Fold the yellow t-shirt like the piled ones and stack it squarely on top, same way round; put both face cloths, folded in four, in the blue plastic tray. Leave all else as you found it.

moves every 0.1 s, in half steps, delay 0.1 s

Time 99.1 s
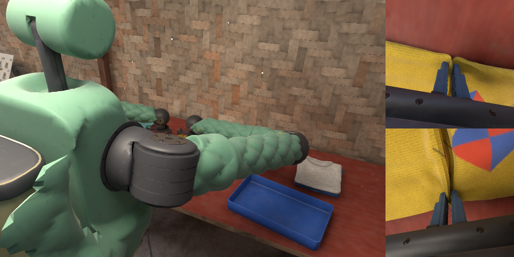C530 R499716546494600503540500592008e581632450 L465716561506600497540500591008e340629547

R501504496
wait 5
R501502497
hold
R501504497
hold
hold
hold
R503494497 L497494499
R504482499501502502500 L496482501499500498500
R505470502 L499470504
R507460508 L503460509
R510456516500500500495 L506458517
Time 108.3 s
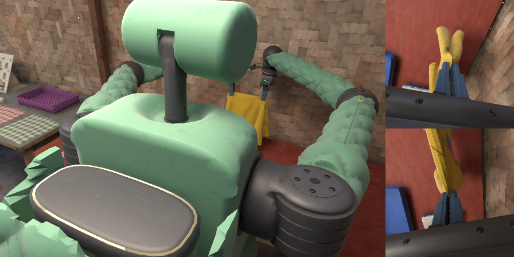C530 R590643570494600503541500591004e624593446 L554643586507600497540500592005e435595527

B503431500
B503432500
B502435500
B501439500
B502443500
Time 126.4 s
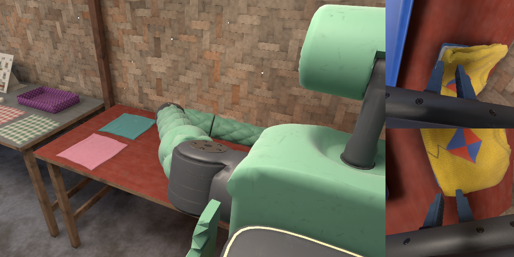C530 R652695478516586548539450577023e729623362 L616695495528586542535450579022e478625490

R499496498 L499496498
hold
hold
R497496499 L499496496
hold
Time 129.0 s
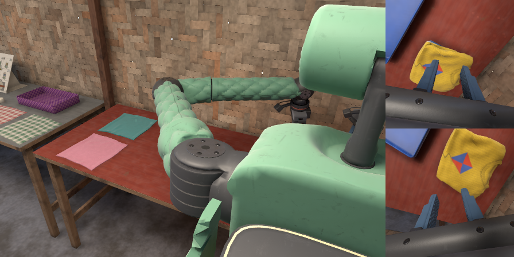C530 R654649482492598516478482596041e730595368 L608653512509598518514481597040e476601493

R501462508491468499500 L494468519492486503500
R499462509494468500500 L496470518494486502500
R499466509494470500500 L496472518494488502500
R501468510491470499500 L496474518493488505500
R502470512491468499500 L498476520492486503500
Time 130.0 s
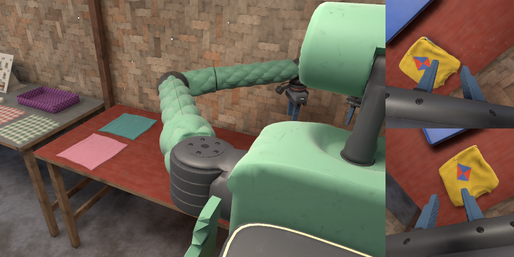C530 R654634489489599496428495569041e723587380 L606641523502600506491495599040e480596494

R497492516493468498500 L502494518494486502500
R498490518493470498500 L504490518494488502500
R498492513494476500500 L503494514494490502500
R501494508496482499500 L503494508496492501500
hold
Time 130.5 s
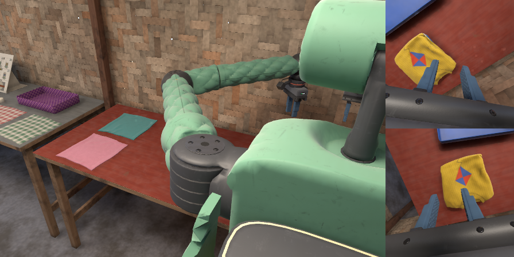C530 R654632494492599487413499549041e718585388 L607640528500600500480500598040e484595495

hold
hold
L501496497
hold
R501500497 L504498499
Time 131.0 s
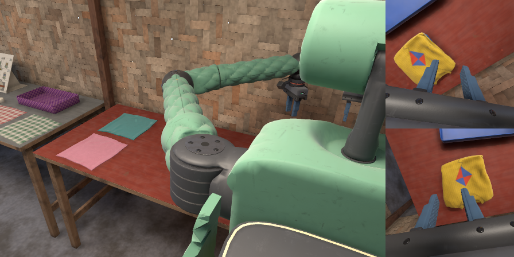C530 R654632494492599486412500547041e717585389 L607640528500600500479500598040e484595495

R501500497
hold
hold
hold
R508508506502500499505 L509506501500494500505
R520520516504498499500 L519518506500486500500
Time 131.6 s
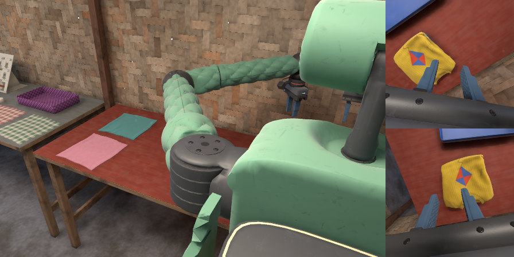C530 R654633494493599486412500547041e717585389 L607640529500600500478500598040e485595495

R531536527504498499500 L529532511500480500500
R537544534506498498497 L536538513500476500497
R538548536505498496500 L536540513500474500500
R537548534505498496500 L536542511502472499500
R532548531506498498500 L531542510502472499500
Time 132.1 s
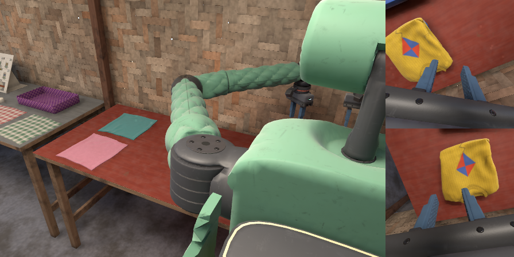C530 R663644503495599490411500545043e715589391 L615650533500600499459500591042e493599496

R531550529508500497500 L531544510500472500500
R529552530508500497500 L532544512500472500500e557524499
R527554529507498495500 L530548513502474499500
R524556528507498495500 L530548513502472499500
R524554528507498495500 L527550512500472500500
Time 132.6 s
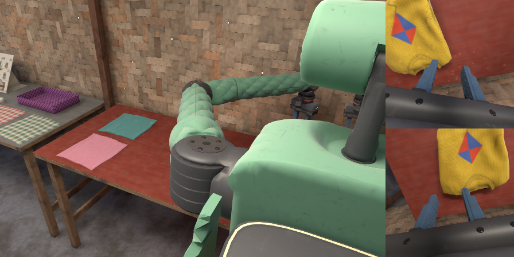C530 R670659511497600495410500544043e713596393 L624663536500600500437500578042e502605495

R521554524506498498500 L527546510502474499500
R517556524506498498500 L525548510502474499500
R514556523506498498500 L524550509500474500500
R514556521505498496500 L523550511500476500500e554530490
R514560521 L524554513502480499500e556528489
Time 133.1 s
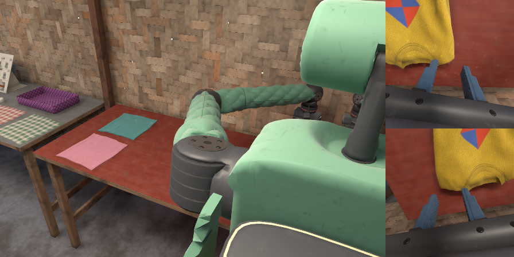C530 R676674518499600499409500542043e710603396 L630677540500600499420500560042e511612494

R512560521 L524552513502482499500
R508564518 L521556512502484499500
R509564514 L518558509500484500500
R505564509 L513560506500486500500
R501564504 L509558501502488499500
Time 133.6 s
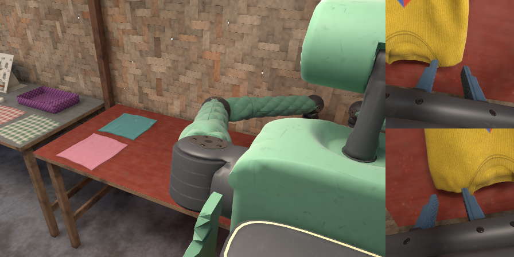C530 R679692524500600500409500542043e705611400 L636693543500600499412500547042e520619492

R500548500 L502548499
R499532498 L499530498e533520491
R499512498 L499514498
L499502498
hold
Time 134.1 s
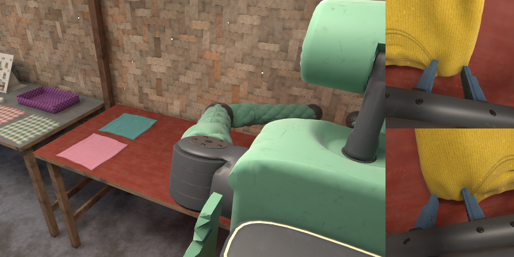C530 R679702524500600500409500542043e702617401 L637702544500600500410500543042e523624490

hold
R499498498
hold
hold
L497496497
hold
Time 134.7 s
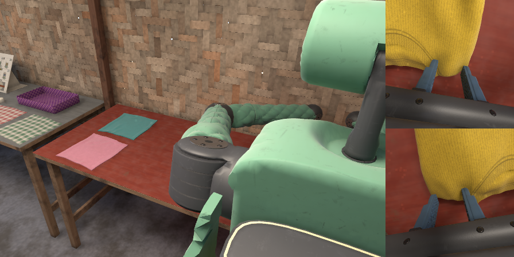C530 R679702524500600500409500542043e702618401 L637703544500600500410500543042e523625490

hold
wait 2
R499498498 L499498498
R499500498 L499500498
R497504497 L499504498
R497506497 L499506498500498500500
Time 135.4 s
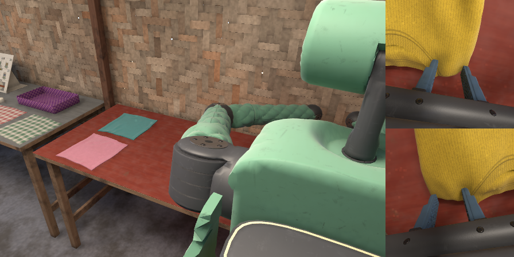C530 R679702524500600500409500542043e702618401 L637703544500600500410500543042e523625490

R499508498 L499508498
R499508498501502502500 L499508498
R499508496 L499508498
R499508496 L501508497
R499506498 L501508497
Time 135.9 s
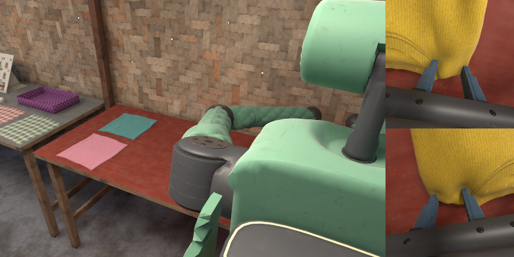C530 R679705524499600500410499543043e701619401 L637706544500600500410500543042e523626490

R499494496 L497494497
R501492497 L497494497
hold
L501498497
hold
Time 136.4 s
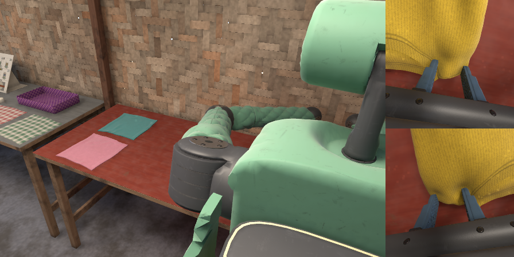C530 R679705524499600500410499543043e701620401 L637706544500600500410500543042e523627490

R499496496
hold
hold
R499496498500500500493 L501496497500500500494
R499494498500500500490 L501496497500500500490
R499494498502500499490 L499494498500500500490
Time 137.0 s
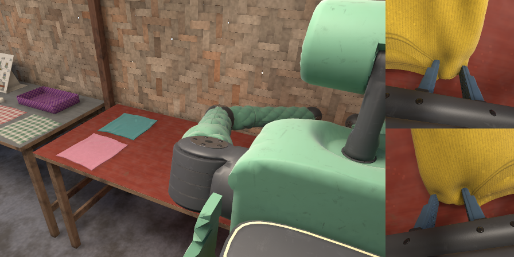C530 R679705524499600500410499543043e701619401 L637706544500600500410500543032e523626490

R499494498502500499490
hold
hold
R499498498500500500497
hold
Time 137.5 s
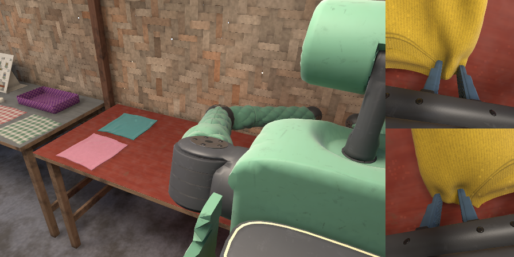C530 R679705524499600501410499543026e702619401 L637705544500600500410500543027e523626490

L499498498500500500504
R499496496500500500492 L499498498500500500492
hold
R499496498 L499496498
hold
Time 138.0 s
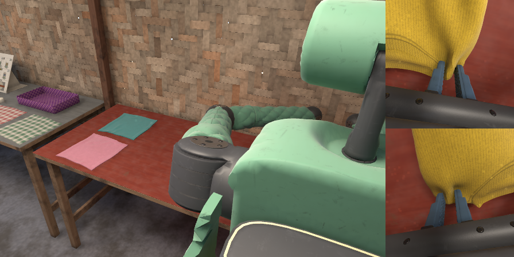C530 R679705524499600501410499543019e702619401 L637705544500600500410500543020e524626490

hold
R499496498499500498491 L499498498500500500490
hold
R499496496500500500500
hold
hold
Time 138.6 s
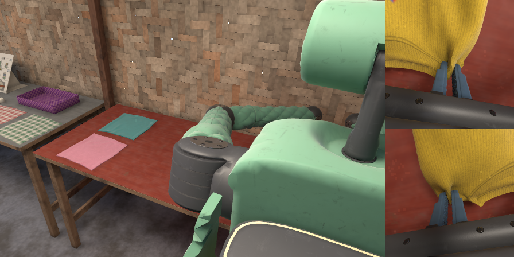C530 R679705524500600500410500543009e701619401 L637705544500600500410500543010e524626490

R499498498500500500495 L499498498502500499495
R499498498500500500495 L499498498502500499495
L497498499500500500500
hold
hold
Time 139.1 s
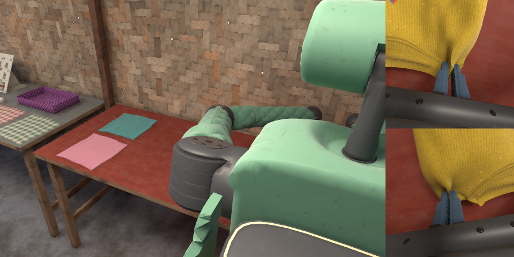C530 R679705524500600500410499543003e701619401 L637705544500600500410500543008e524626490

R499496498500500500490
hold
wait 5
R497498499
hold
R497496497
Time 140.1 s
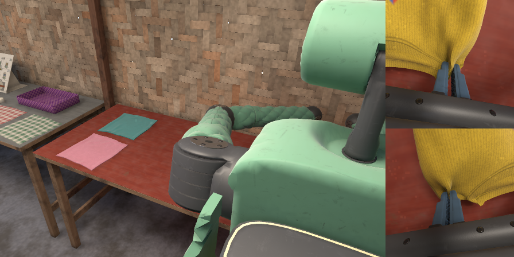C530 R679705524499600500410499543003e701619401 L637705544500600500410500543008e524626490

hold
hold
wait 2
L499496496
R501492497 L499490496
R501486496499498498500 L497484497
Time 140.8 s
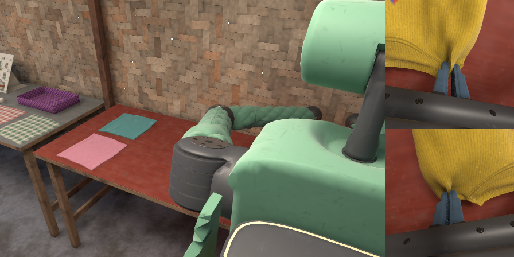C530 R678704524499600500410499543003e701619401 L637705544500600500410500543008e523626490

R500476494 L496474495
R497472492 L495468493
R497468492 L495466491
R497466492 L495466491
R497466492 L495466491
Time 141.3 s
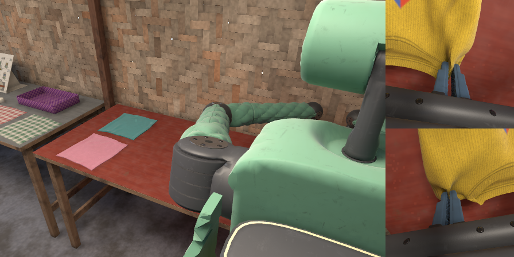C530 R678699523500600500409500543003e703616400 L636699542500600500410500543008e521624491

R497468491 L495468491
R497474491 L495474491
R497480492 L496480495
Le522498497
R499494496
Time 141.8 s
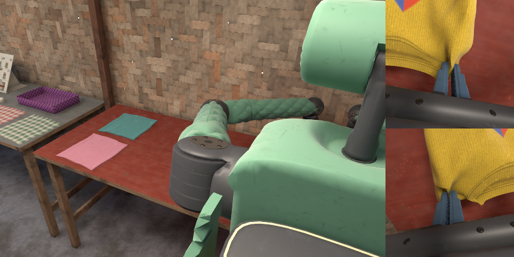C530 R677693522500600500410500543003e705613399 L635693541500600500410500543008e519622492

hold
hold
hold
R495486493 L495486493
R494476487 L494476487
R490464482 L492464482502502499500
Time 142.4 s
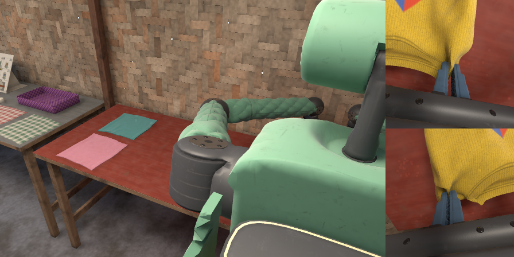C530 R677692521500600500410500543003e706613399 L635692541500600500410500543008e518620492

R488458477500502500500 L490458478
R485456476 L490456476
R485458476 L490458476
R487458475 L490458476500502500500e499486503
R486458473498502501500 L487458475
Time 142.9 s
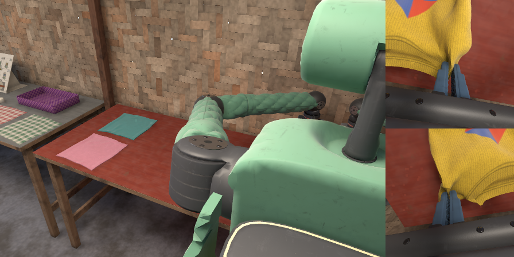C530 R674682516500600501410500543003e710608395 L633682536500600501410500544007e513617493

R484458472 L486458473
R481460470500502500500 L486458471498502501500
R483460470 L486458471
R485460469 L486462471
R486462471 L486464471
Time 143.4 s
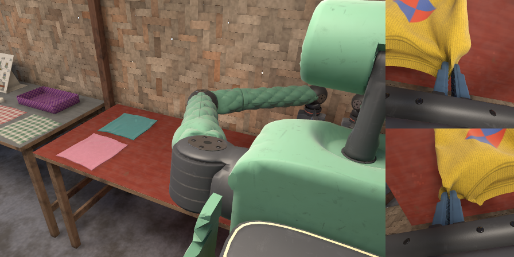C530 R670672509500600501410500545003e715603390 L630672529501600500411500545007e507613494

R485464469 L483464470
R483464468 L483464468
R482464466 L482464466e496492501
R482466466 L482466466e494486502
R484466465 L482466466e492490501
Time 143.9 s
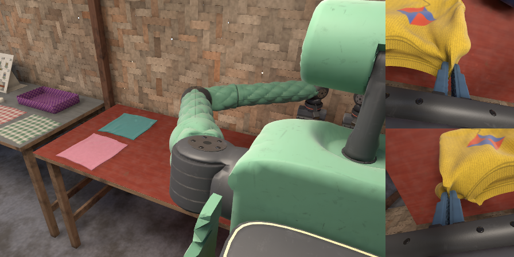C530 R666663501500600500410500545003e719599386 L626664521500600500411500545007e501609495

R481468464 L481466464
R481468464 L481468464
R486476471 L484476472
R490482478 L488482479
R494490487 L495490487
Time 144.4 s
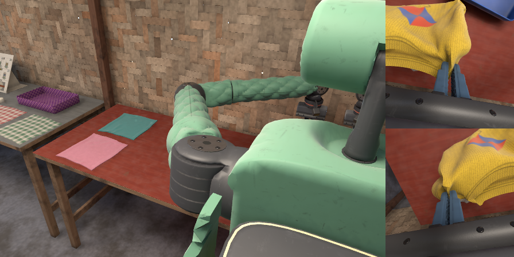C530 R661656493500600500410500545003e722596381 L621656513501600500411500545007e495606495

L498494494
hold
hold
hold
hold
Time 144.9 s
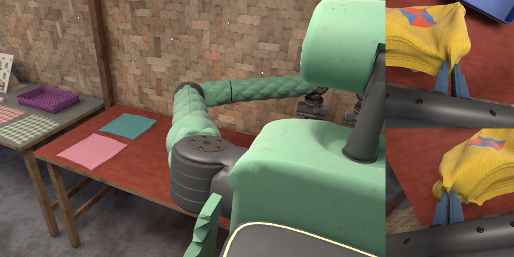C530 R661655492500600500410500545003e723595381 L621655512500600500411500545007e495606495

R499496498
L497496497
hold
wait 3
R499494498 L501496497
R503486503 L503486503
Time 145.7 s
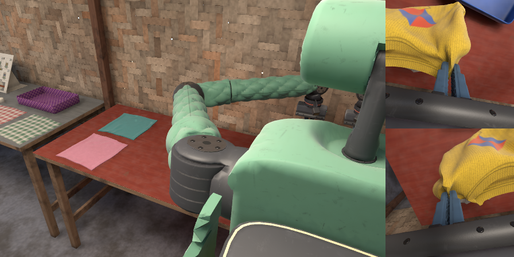C530 R661655492500600500410500545003e723595381 L620655512500600500411500545007e494606495

R506476513 L506476513
R511464519 L511464519
R512456523 L515456524
R515452524 L516450528
R514452527 L514450529
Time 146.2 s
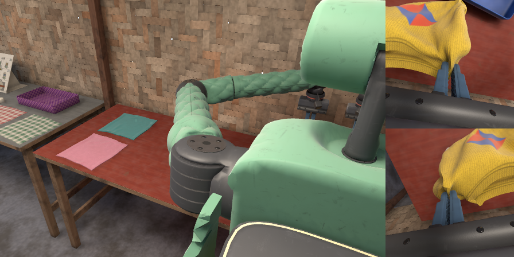C530 R663649496500600500410500545003e721592383 L623649516500600500411500545007e498603496

R516450528 L515450526e537476502
R514452527 L515452526
R513452525 L515452526
R513452525 L515452526
R511460519 L512460521
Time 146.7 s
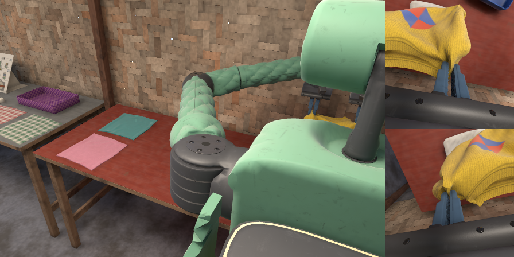C530 R667637504500600500410500545003e718587387 L627637524500600500411500545007e504596496

R506472513 L506474513
R504486505 L502486506
L500492500
hold
hold
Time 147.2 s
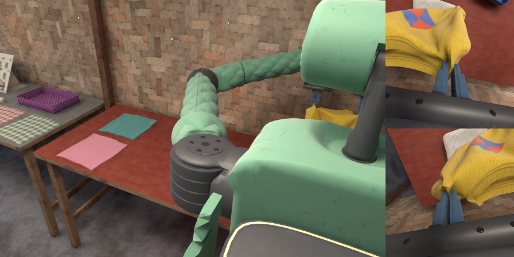C530 R669631507500600500410500545003e716584389 L629631527500600500411500545007e507594496

hold
hold
R499496498
R499492498 L499492498
R499484498e487490517 L499484498e519490500
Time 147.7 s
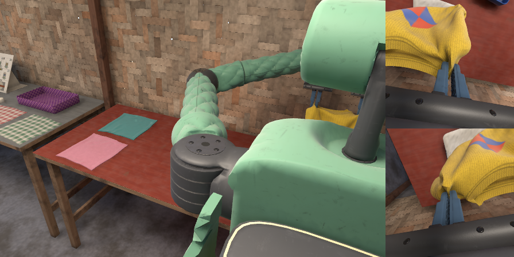C530 R669631507500600500410500545003e716584389 L629631527500600500411500545007e507593496

R499472496e487478517 L499472498e516476499
R497458497e487470517 L499460496e519470500
R497452497e487472517 L498452494e521470499
R499446496e487466517 L499446496e521464499
R499454498e487468517 L499454498e521468499
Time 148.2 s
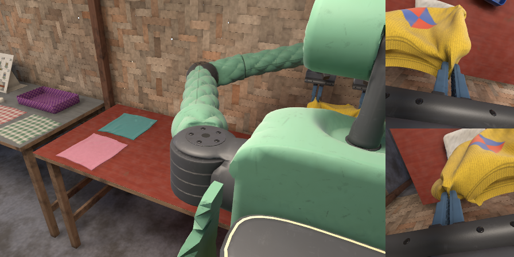C530 R669624508500600500410500545003e716576389 L629624527500600500411500545007e507586496

R499456498e487468517 L499456498e521468499
R499460498e487470517 L499460498e520466497
R499454498e489466517 L499452498e519462500
R499452496e487464517 L499452496e518464498
R499450496e487462517 L499450496e521460499
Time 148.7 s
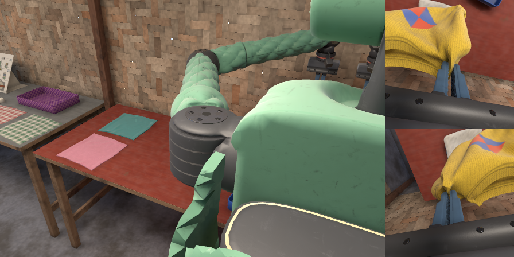C530 R669612508500600500410500545003e716565389 L629612527500600500411500545007e507575496

R499456496e487468517 L499456496e521462499
R499456496e487470517 L499456498e521466499
R499460498e487472517 L499460498e521472499
R499458498e487470517 L499458498e521470499
R499460496e487472517 L499460498e520468497
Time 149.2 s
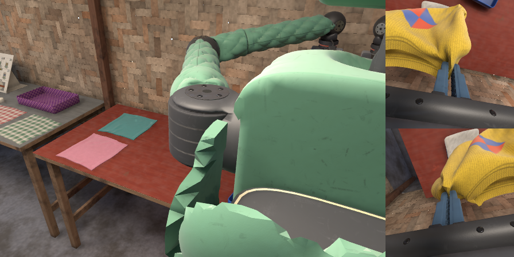C530 R669601508500600500410500545003e716554389 L629601527500600500411500545007e507564496

R499454496e487468517 L497454497e520462497
R499452496e487464517 L497452497e519462500
R499454496e487464517 L499454496e523466498
R499454496e487466517 L499454496e523468498
R499456498e486468520 L499456498e521464499
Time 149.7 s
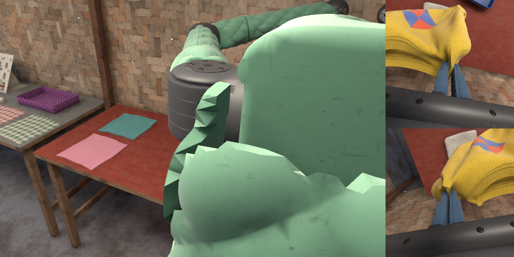C530 R669590507500600500410500545003e716543389 L629590527500600500411500545007e507553496

R499460498e486470520 L499460498e521464499
R499472498 L499472498e521474499
R499484496 L499484496e521492499
Le521504499
hold
